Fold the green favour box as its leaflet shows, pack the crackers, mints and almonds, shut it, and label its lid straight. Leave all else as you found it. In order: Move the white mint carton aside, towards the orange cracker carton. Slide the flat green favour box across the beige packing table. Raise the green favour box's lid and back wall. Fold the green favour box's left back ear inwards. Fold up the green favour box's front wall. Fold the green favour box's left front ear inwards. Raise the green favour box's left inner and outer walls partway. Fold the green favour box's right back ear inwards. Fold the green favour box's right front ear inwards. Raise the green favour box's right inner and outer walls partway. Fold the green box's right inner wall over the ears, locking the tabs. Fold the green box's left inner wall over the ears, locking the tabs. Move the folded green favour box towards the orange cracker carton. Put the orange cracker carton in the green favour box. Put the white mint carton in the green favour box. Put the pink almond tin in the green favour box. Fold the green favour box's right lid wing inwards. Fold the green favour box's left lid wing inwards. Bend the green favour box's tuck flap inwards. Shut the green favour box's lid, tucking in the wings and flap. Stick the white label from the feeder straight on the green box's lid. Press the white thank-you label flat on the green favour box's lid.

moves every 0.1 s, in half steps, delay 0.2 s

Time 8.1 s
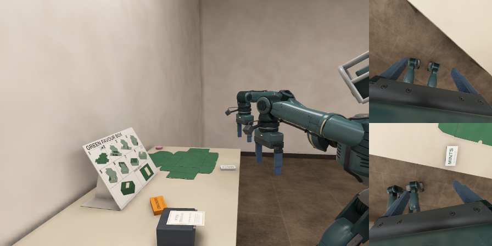C509 R576571538501600499483501599110e642523574 L570573437500600500484500599110e610536376

hold
R500496500 L500496500
R500488500e500488500 L500488500e500488500
R500476500e500476500 L500476500e500476500
R500466500e500464500 L500464500e500464500
R500456500e500458500 L500456500e500458500
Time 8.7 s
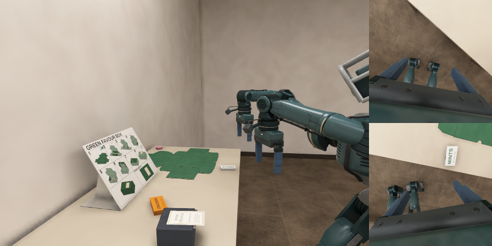C509 R576568538501600499483501599110e642520574 L570570437500600500484500599110e610534376

R500446500e501452498 L500446500e501450503
R500450500e501454498 L500450500e501454503
R500458500e500458500 L500458500e500458500
R500460500e500458500 L500460500e500458500
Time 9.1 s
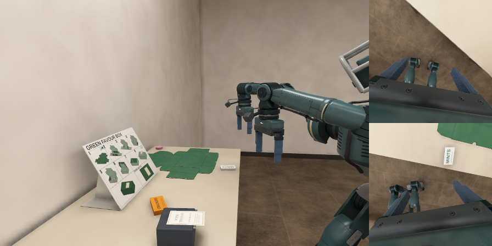C509 R576559538501600499483501599110e642513574 L570561437500600500484500599110e610526376

R500458500e500458500 L500458500e500458500
R500460500e500458500 L500460500e500460500
R500458500e500458500 L500460500e500460500
R500460500e500460500 L500462500e500460500
